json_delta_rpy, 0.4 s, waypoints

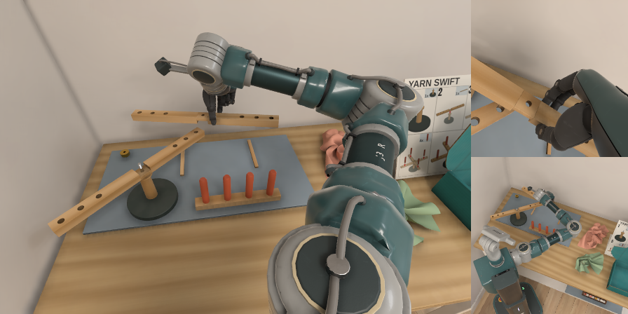R 434 -511 196, 2 0 -100, 43 -90 1, 24, tips 15 27 124, 23 66 125, 6 66 125, -10 43 56, -22 42 51. Base. Head -58 43. Camera 95 -76 556, 39 -62 -69, -85 -53 0

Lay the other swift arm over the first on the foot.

{"arm": {"position": {"x": 16.5, "y": 91.8, "z": 2.9}, "rotation": {"roll": 1.0, "pitch": -1.0, "yaw": -13.1}, "grip": 0.10, "thumb": {"thumb_x": 0.2, "thumb_y": 27.0, "thumb_z": -9.0}, "index": {"index_x": -1.3, "index_y": -12.8, "index_z": -4.1}, "middle": {"middle_x": -0.5, "middle_y": -14.1, "middle_z": -5.0}, "ring": {"ring_x": -0.2, "ring_y": 0.3, "ring_z": -0.2}, "little": {"little_x": 0.4, "little_y": 0.0, "little_z": 0.0}}}
